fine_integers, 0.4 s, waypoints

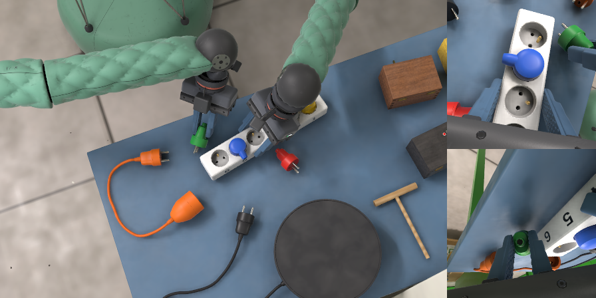R 796 -17 839, 41 -38 -83, 72 69 4, 20. L 862 71 835, 7 -53 -85, -99 -14 0, 54. Camera 1304 -104 2395, -28 7 -96, 39 92 -5
79596,-1745,83851,10215,23552,-2560,2035,86224,7112,83523,20482,-17809,5874,5447

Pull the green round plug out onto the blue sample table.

79659,-1887,82871,8784,22661,-3388,35,86236,7127,83466,20509,-17818,5819,4445
